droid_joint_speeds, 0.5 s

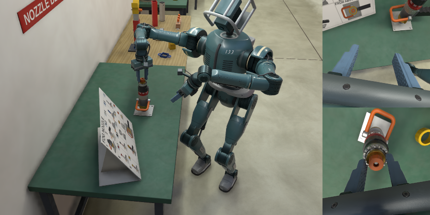R joints 110 53 -95 98 -78 101 -24, 460 -279 228, -1 -4 -100, 93 -36 1, 36. L joints 103 32 -89 90 -66 59 -20, 519 4 261, 16 -63 -76, -97 -25 1, 62. Torso joints 342. Base. Camera 1524 752 1114, -62 -52 -59, -64 77 -1

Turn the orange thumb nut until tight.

[-0.07, 0.03, 0.10, 0.03, -0.05, 0.00, -2.00, 0.68, 0.00, 0.00, 0.00, 0.00, 0.00, 0.00, 0.00, 0.44, 0.000, 0.000, 0.000, 0.000]
